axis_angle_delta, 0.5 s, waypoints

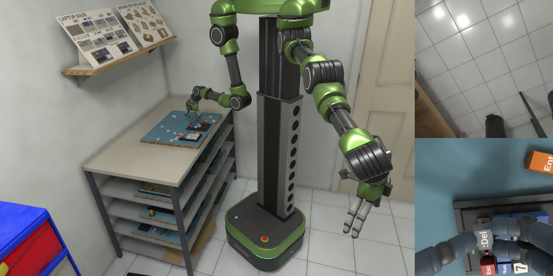R 144 -528 54, 0 0 -100, -50 86 0, 11, tips 0 -15 129, 12 14 131, -12 14 131. L 468 760 295, 0 0 -100, -100 0 0, 126, tips 0 75 145, 12 -74 147, -12 -74 147. Base. Camera 1117 954 906, -51 -70 -49, -77 63 -10

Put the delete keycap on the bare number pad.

right position: 0.0 0.2 -0.9; rotation: -0.04 0.04 -1.00 1.5; gripper: 0.0; thumb: 0.0 0.2 -0.1; index: 0.0 -0.3 -0.1; middle: 0.0 -0.3 -0.1
left position: 0.0 0.0 0.0
base: 0.0 0.0 0.0
